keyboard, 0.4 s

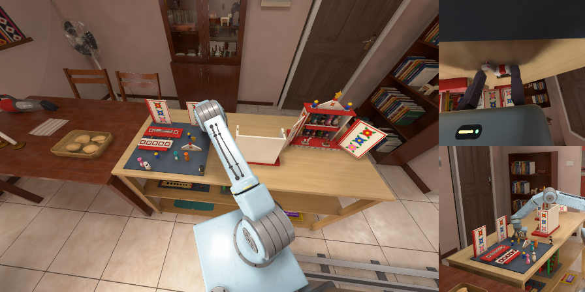R 16 694 724, 53 83 14, -22 -2 97, 47. Base. Head -19 49. Camera 711, 0 76 66, 100 0 0

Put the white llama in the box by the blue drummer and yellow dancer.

> f1 x40
